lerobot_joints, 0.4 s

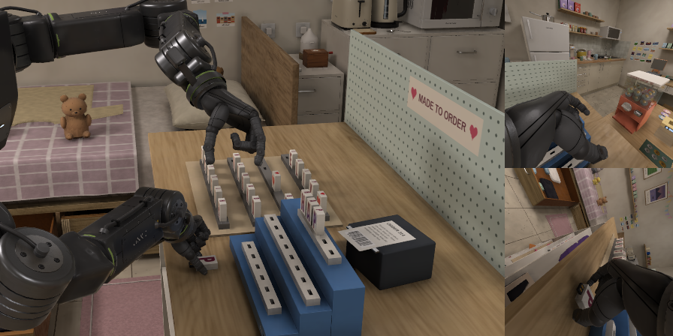R joints 55 22 -86 98 55 -40 -42, 453 92 12, 48 15 -87, -32 95 -1, 28, tips 13 11 104, 13 67 105, 5 37 62, -9 34 56, -18 33 50. L joints 95 33 -93 111 52 -45 111, 537 -57 279, 1 -71 -70, -100 0 -2, 38, tips 12 -4 105, 13 -74 106, 5 -36 62, -9 -34 55, -18 -33 50. Torso joints 767. Base. Camera 650 -930 627, -9 92 -38, 99 10 1
{"right_j1.pos": 55.5, "right_j2.pos": 22.0, "right_j3.pos": -85.8, "right_j4.pos": 98.1, "right_j5.pos": 55.3, "right_j6.pos": -39.7, "right_j7.pos": -42.0, "right_grip.pos": 35, "right_thumb_x.pos": 12.6, "right_thumb_y.pos": 11.4, "right_thumb_z.pos": 104.3, "right_index_x.pos": 12.5, "right_index_y.pos": 67.5, "right_index_z.pos": 105.4, "right_middle_x.pos": 5.1, "right_middle_y.pos": 36.6, "right_middle_z.pos": 62.2, "right_ring_x.pos": -8.5, "right_ring_y.pos": 33.7, "right_ring_z.pos": 55.7, "right_little_x.pos": -18.2, "right_little_y.pos": 32.7, "right_little_z.pos": 50.3, "left_j1.pos": 95.3, "left_j2.pos": 33.3, "left_j3.pos": -93.3, "left_j4.pos": 110.7, "left_j5.pos": 51.9, "left_j6.pos": -44.8, "left_j7.pos": 111.2, "left_grip.pos": 47, "left_thumb_x.pos": 12.4, "left_thumb_y.pos": -4.4, "left_thumb_z.pos": 104.5, "left_index_x.pos": 12.7, "left_index_y.pos": -74.2, "left_index_z.pos": 105.6, "left_middle_x.pos": 5.3, "left_middle_y.pos": -36.4, "left_middle_z.pos": 62.0, "left_ring_x.pos": -8.5, "left_ring_y.pos": -33.9, "left_ring_z.pos": 55.5, "left_little_x.pos": -18.2, "left_little_y.pos": -32.6, "left_little_z.pos": 50.4, "t1.pos": 766.8, "forward.pos": 0.0, "left.pos": 0.0, "turn_left.pos": 0.0}

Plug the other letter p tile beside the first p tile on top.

{"right_j1.pos": 55.5, "right_j2.pos": 22.0, "right_j3.pos": -85.8, "right_j4.pos": 98.2, "right_j5.pos": 55.3, "right_j6.pos": -39.7, "right_j7.pos": -41.9, "right_grip.pos": 21, "right_thumb_x.pos": 12.7, "right_thumb_y.pos": 18.9, "right_thumb_z.pos": 104.3, "right_index_x.pos": 12.6, "right_index_y.pos": 58.8, "right_index_z.pos": 105.4, "right_middle_x.pos": 5.1, "right_middle_y.pos": 36.6, "right_middle_z.pos": 62.4, "right_ring_x.pos": -8.6, "right_ring_y.pos": 33.8, "right_ring_z.pos": 55.2, "right_little_x.pos": -17.8, "right_little_y.pos": 32.7, "right_little_z.pos": 50.0, "left_j1.pos": 95.3, "left_j2.pos": 33.3, "left_j3.pos": -93.3, "left_j4.pos": 110.7, "left_j5.pos": 51.9, "left_j6.pos": -44.8, "left_j7.pos": 111.2, "left_grip.pos": 48, "left_thumb_x.pos": 12.4, "left_thumb_y.pos": -4.0, "left_thumb_z.pos": 104.5, "left_index_x.pos": 12.7, "left_index_y.pos": -74.4, "left_index_z.pos": 105.6, "left_middle_x.pos": 5.3, "left_middle_y.pos": -36.4, "left_middle_z.pos": 62.1, "left_ring_x.pos": -8.6, "left_ring_y.pos": -34.6, "left_ring_z.pos": 55.1, "left_little_x.pos": -18.0, "left_little_y.pos": -32.5, "left_little_z.pos": 50.5, "t1.pos": 766.8, "forward.pos": -0.1, "left.pos": 0.1, "turn_left.pos": 0.0}
